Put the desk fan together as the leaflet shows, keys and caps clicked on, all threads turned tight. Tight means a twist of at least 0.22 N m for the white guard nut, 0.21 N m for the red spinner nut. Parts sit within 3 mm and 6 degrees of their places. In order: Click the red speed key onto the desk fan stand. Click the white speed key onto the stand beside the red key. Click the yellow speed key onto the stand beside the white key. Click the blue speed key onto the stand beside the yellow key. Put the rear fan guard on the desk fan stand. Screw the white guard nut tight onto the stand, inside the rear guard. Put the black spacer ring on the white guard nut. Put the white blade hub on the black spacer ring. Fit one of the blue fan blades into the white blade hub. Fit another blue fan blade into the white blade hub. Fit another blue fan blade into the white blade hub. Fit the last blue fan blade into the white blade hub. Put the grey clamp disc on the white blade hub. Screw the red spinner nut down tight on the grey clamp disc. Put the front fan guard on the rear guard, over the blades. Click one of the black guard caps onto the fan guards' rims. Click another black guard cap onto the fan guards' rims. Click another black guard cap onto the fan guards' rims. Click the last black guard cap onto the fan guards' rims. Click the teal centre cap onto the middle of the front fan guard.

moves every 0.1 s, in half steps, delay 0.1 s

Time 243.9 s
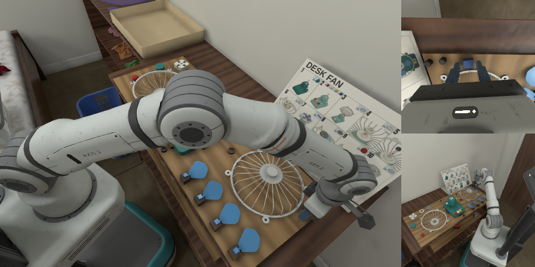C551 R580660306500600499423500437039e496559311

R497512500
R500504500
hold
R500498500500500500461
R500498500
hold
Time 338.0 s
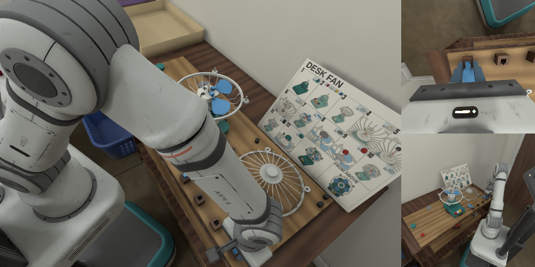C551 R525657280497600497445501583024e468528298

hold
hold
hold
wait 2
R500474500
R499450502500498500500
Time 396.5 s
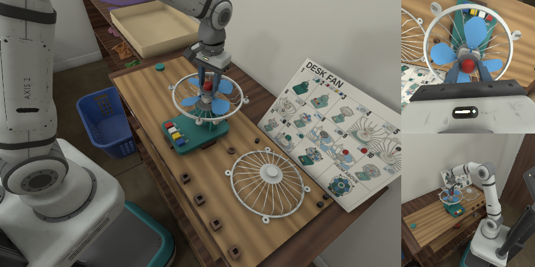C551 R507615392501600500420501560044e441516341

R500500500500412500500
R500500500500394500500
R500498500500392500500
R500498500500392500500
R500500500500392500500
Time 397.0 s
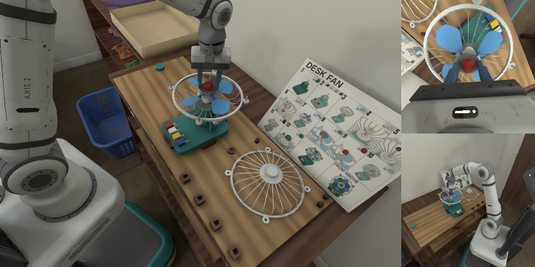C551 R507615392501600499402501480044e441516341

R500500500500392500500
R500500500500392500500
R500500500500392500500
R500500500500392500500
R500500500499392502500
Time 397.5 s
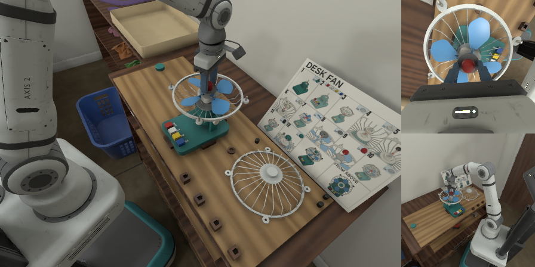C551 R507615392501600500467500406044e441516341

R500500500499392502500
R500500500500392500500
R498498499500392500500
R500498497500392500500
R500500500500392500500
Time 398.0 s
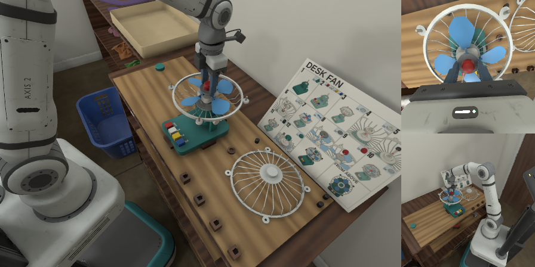C551 R507615392501600499555499417044e441516341

R500500500500392500500
R500500500500392500500
R500500500500392500500
R500500500500392500500
R500498500500390500500
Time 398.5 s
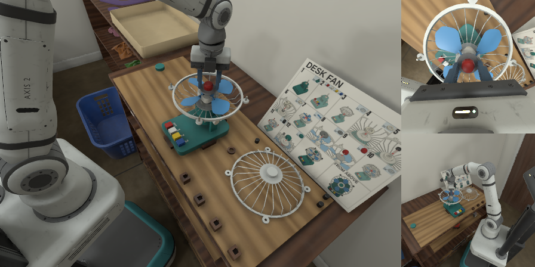C551 R507615392501600499600499504044e441516341

R500498500500390500500
R500500500500392500500
R500500500500392500500
R500500500500392500500
R500500500500392500500
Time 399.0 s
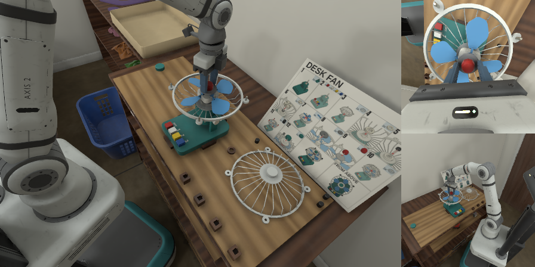C551 R507615392501600499547500588044e441516341

R500500500500392500500
R500498500500400500500
R500498500500438500500
R500500500500478500500
hold
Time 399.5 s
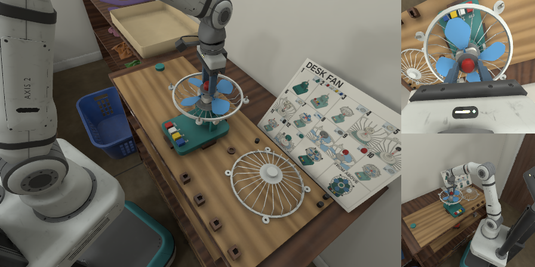C551 R507615392501600499462501593044e441516341

R501500498500500500494
hold
hold
R500500500500502500494
hold
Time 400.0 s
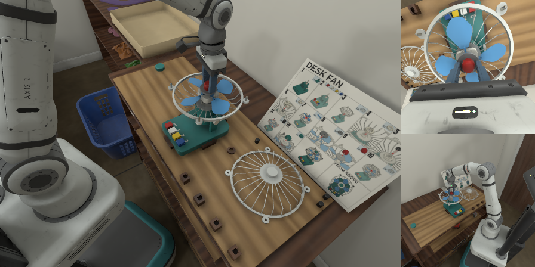C551 R508615392501600499461501592038e441516341

R500498500500500500494
hold
R498498499500500500494
hold
hold
R498498499500506500500
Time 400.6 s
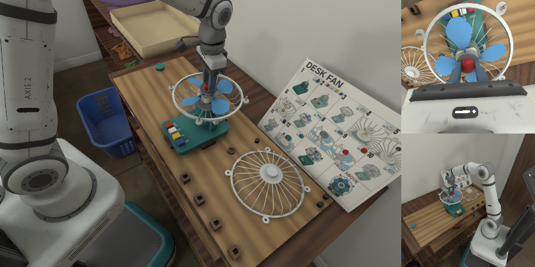C551 R508615392501600499461501592031e441516341

R498498499500544500500
R498498499500582500500
R498498499500600500500
R498498499500604500500
R500498500500604500500
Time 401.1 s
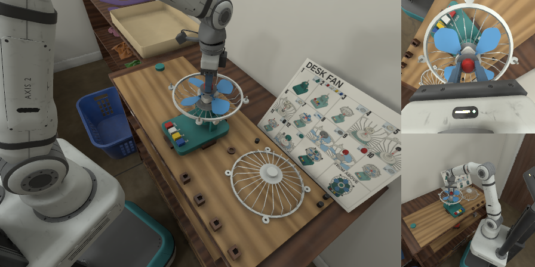C551 R508615392500600499521501598031e441516341

R500498500500602500500
R500498500500602500500
R500500500500604500500
R500500500500604500500
R500500500498604499500
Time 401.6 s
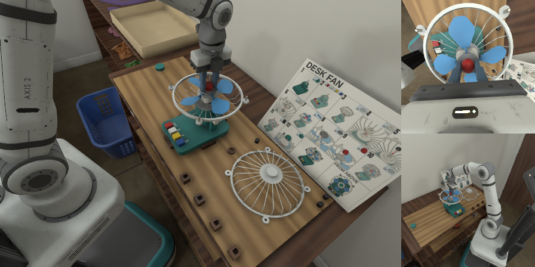C551 R507615392500600500596500528031e441516341

R500500500498602499500
R500500500500602500500
R502500501500604500500
R502500501500604500500
R502500501500604500500
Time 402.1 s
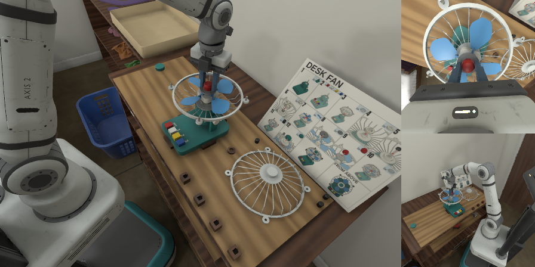C551 R507615392500600499582499443031e442516341

R502500501498604499500
R502500501498604499500
R503500500498604499500
R503500500500604500500
R500500500501606498500
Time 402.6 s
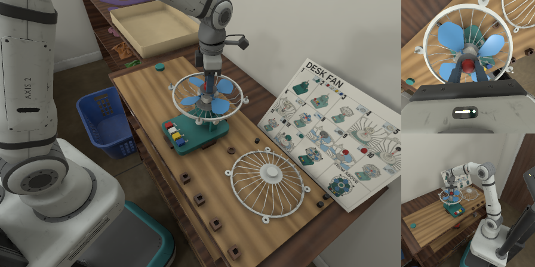C551 R508615392500600499500499400032e442516341

R498500499498606499500
R497500500500598500500
R500500500500564500500
hold
hold
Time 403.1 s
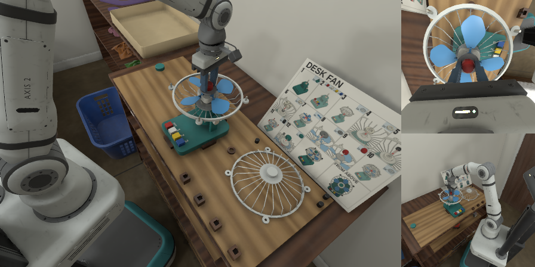C551 R507615392501600499432500427031e441516341

hold
R500500500500502500512
hold
hold
hold
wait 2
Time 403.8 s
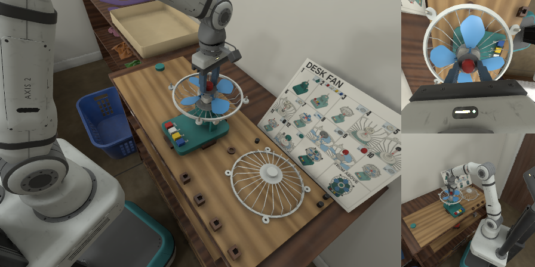C551 R507615392501600499431500428043e441516341

R500486500
R500462500
R502454497500500500506
R503466492
R516482482500502500500
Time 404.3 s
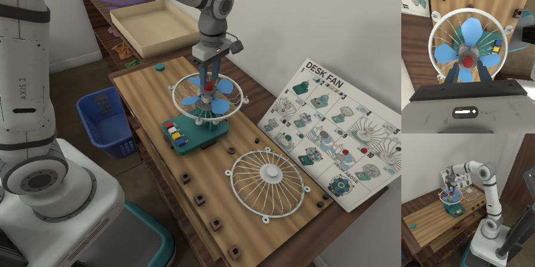C551 R508608392501600499431500428043e440515340

R531496463500506500500
R545506444500506500500
R556514432500508500500
R562518424500508500500
R565522421500508500500
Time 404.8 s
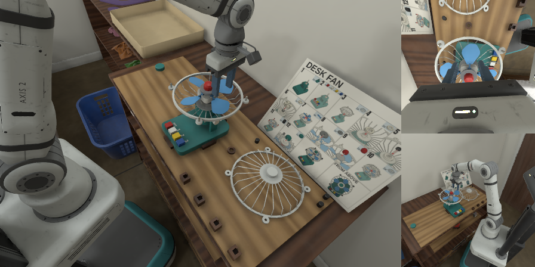C551 R521609376500600500426500432049e445515335

R563524423500508500500
R565526424498508499500
R562528424498508499500
R562532424498508499500
R561536426498508499500
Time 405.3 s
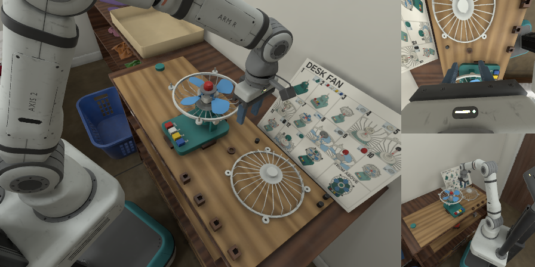C551 R536616357500600499422500438049e454519331

R560542427500508500500
R557548431501508498500
R555556434500508497500
R547562445498506499500
R535564457500506500500
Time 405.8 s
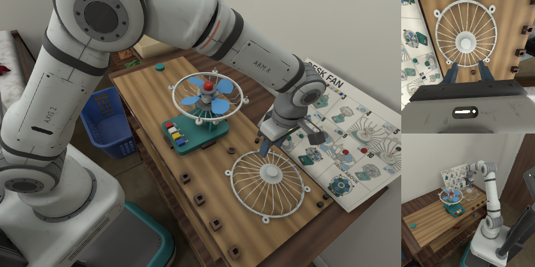C551 R552629338500600499417500444049e469527326

R523558472
R511548486
R504530495
R500512497
hold
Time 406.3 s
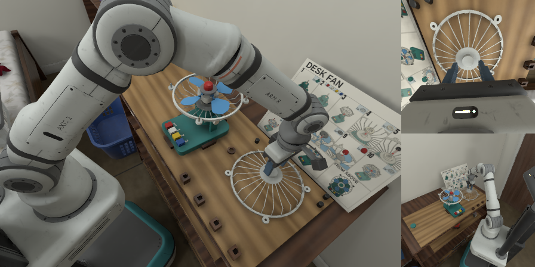C551 R556642333500600500416500445049e477535324

R500500500
hold
R500508500
R502524501
R502534501
R500528500
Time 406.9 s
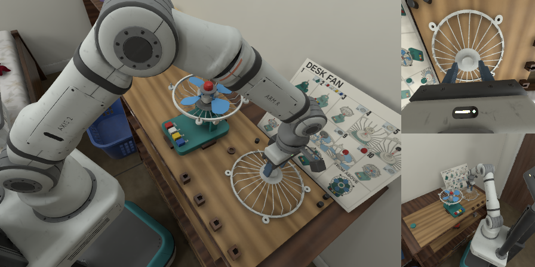C551 R557645333500600500416500445049e479537324

R498516499
R500506500
hold
hold
R500500500500500500460
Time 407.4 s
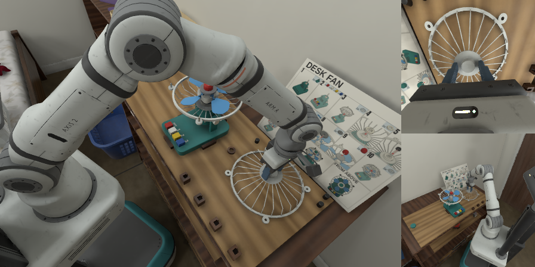C551 R557649333500600500416500445049e480538324

R500500500500500500460
R500500500500500500460
R498498499500500500460
R498498499500500500463
hold
hold
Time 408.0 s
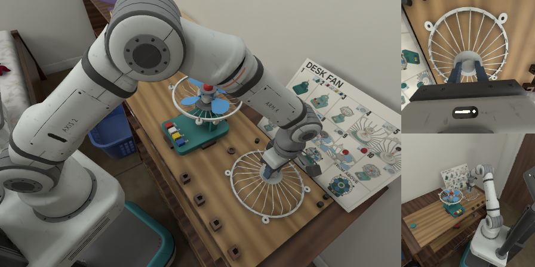C551 R557649333500600500416500445033e480538324

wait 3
R500484500
R500466500
R500448500
R500442500
R500452500
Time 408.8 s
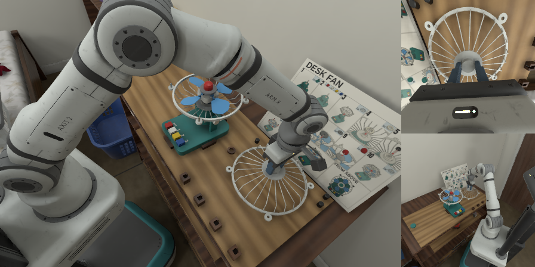C551 R557639333500600500416500445033e477534323

R500470500
R500484500
R500494500
hold
hold
R500470500
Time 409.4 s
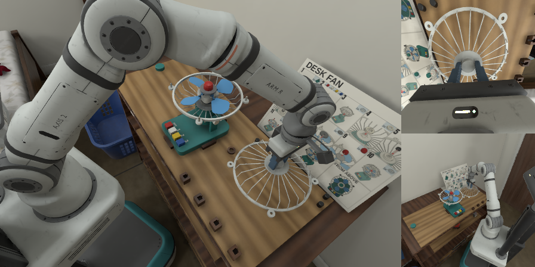C551 R557635333500600500416500445033e475532323

R496440502
R491416508
R485406516
R477406528
R468412539
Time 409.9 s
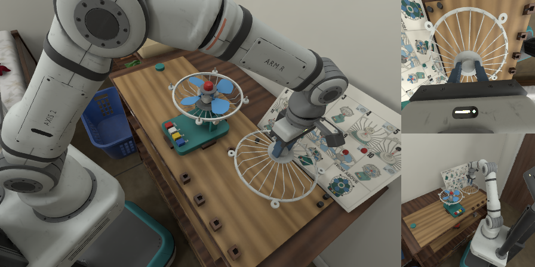C551 R555618335501600500416500445033e469527323

R461420548
R453428555
R449438561
R445448566
R441458571
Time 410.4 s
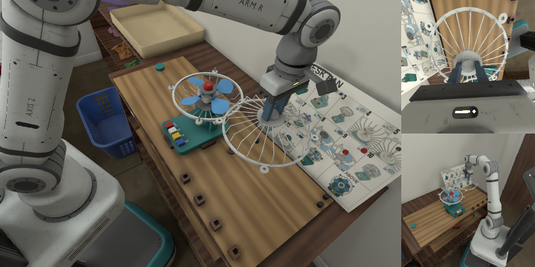C551 R544598348501600499416500445033e455519327

R437466573
R436474575500502500500
R435482576
R437490577
R437498577502500501500
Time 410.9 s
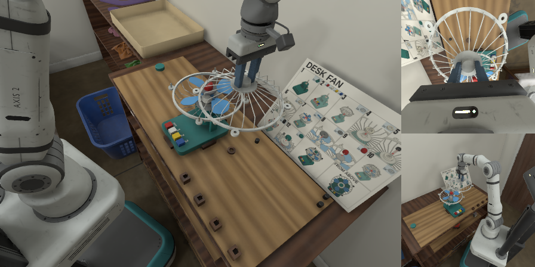C551 R527589369501600499416500446033e443514331

R437508577
R437518573
R449532561
R461542545
R478542526
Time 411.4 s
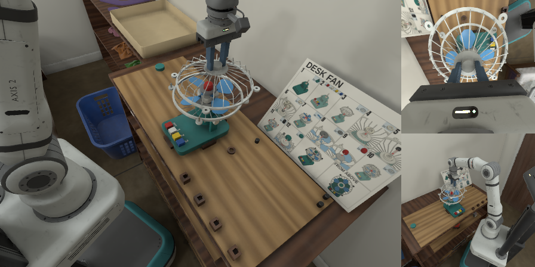C551 R510593389501600499416501446033e437513336

R490534513
R498518503
hold
hold
hold
R500500500
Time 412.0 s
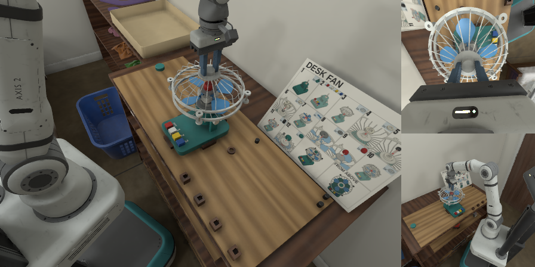C551 R507601392501600500416501446033e437513338

R500502500
R500508500
R501512498
R501512498
R498514499
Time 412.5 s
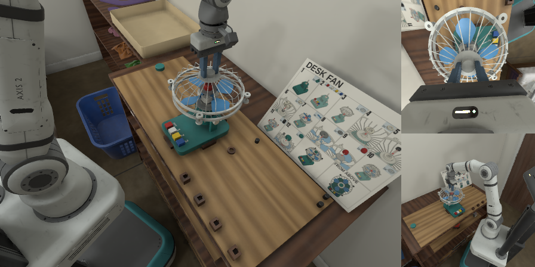C551 R508603392501600500416500446033e438514338

R498522499
R500522500
R500514500
hold
R500500500
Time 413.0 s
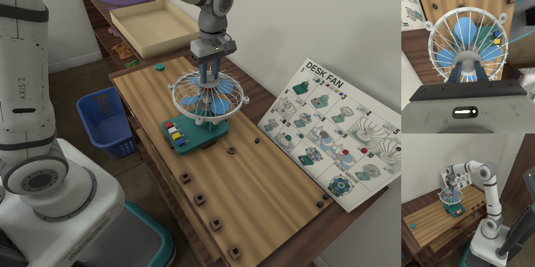C551 R507607392501600500416501446033e439514339

hold
R500500500
hold
R500502500500500500514
hold
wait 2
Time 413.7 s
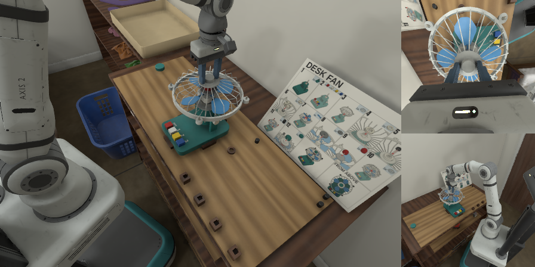C551 R507608392501600500416500446046e439514339

R498488499
R498468499
R508458496500502500483
R526466489
R550474480500504500500
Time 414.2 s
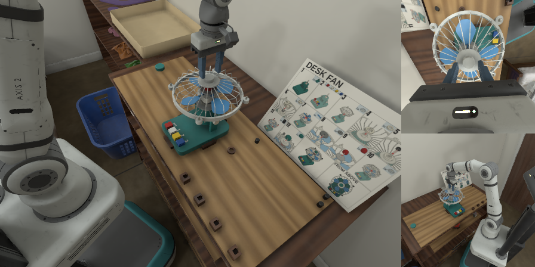C551 R509601392501600500415501447047e438514338

R572476471500508500500
R587478465500510500500
R595488461500508500500
R597504461498508499500
R595520461498510499500
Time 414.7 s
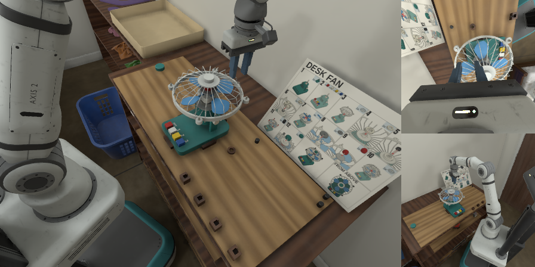C551 R533596382500600500411500454030e452520339

R587538465500510500500
R575558471500506500500
R558576476500504497500
R543590483500504497500
R527598488
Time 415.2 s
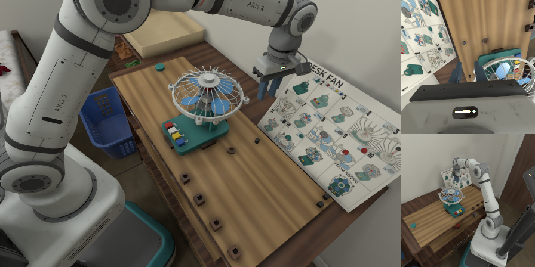C551 R551614374500600499409500459030e469531340

R515602494500502500500
R507602498
R503602500
R500598500
R498590499
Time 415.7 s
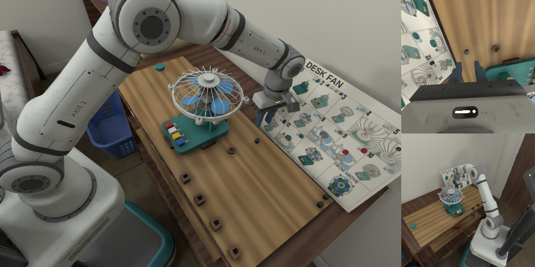C551 R554642374500600499408500460030e478540343

R498572499
R500554500
R500532500
hold
R500500500
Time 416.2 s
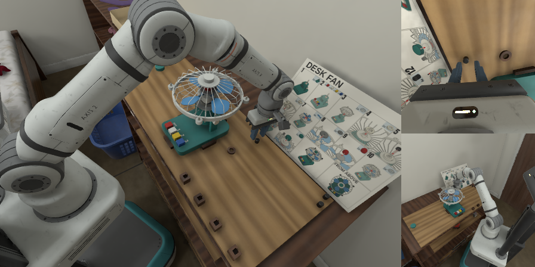C551 R554655373500600499408500460030e481545345

hold
hold
R506516499
R512532497
R510536497
R501526498
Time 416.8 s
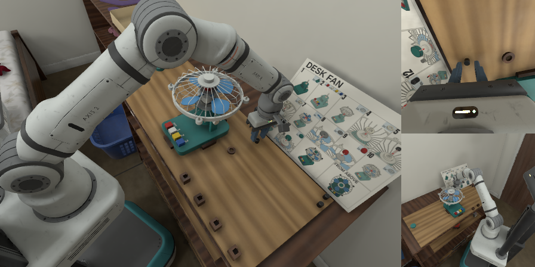C551 R555659373500600499408500460030e484549345

R498514499
hold
hold
R500498500500500500471
hold
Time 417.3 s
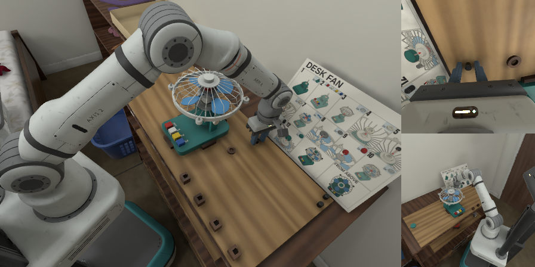C551 R555662373500600499408500460030e485550346

hold
hold
hold
hold
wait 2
R500472500
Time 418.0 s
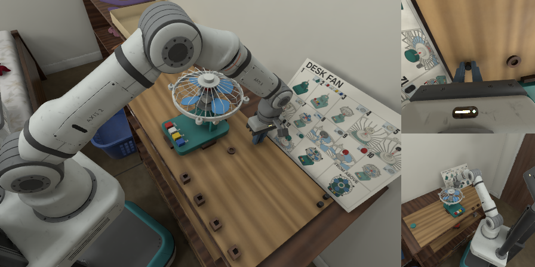C551 R555662373500600499408500460015e485550346

R500440500
R497418500500498500500
R496408502500494500500
R494402505500488500500
R488400509500482500500
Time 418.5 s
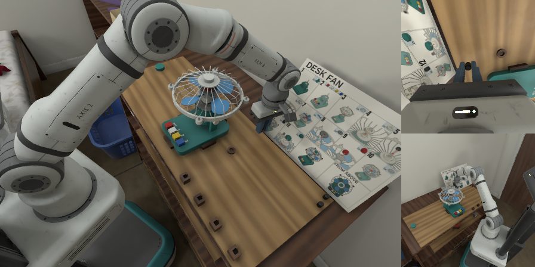C551 R555640374501600500410500455015e477540343

R483404512500472500500
R476408515499464502500
R470418520499454502500
R466432525500444500500
R464452528500440500500
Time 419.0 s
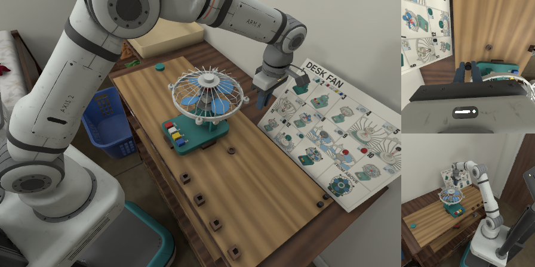C551 R548617378501600499434500425015e467530342

R462468527499440502500
R468484523499446502500
R473496520500454500500
R480506513500468500500
R487512508500480500500
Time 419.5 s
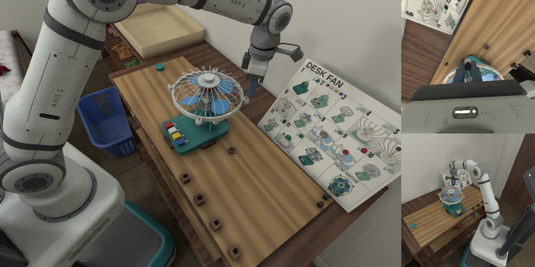C551 R540613384501600499474499403015e461526343

R495510504
hold
hold
R500504500
R499508502
R499512502
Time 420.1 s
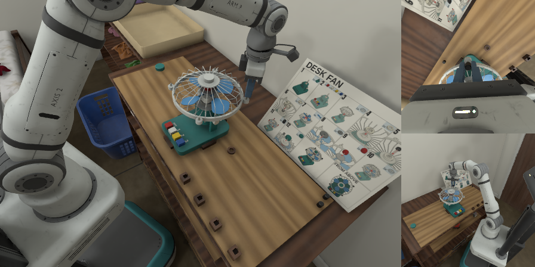C551 R539615385501600499478499402015e461526344

R500512500
R500514500
R500514500
R500516500
R500516500
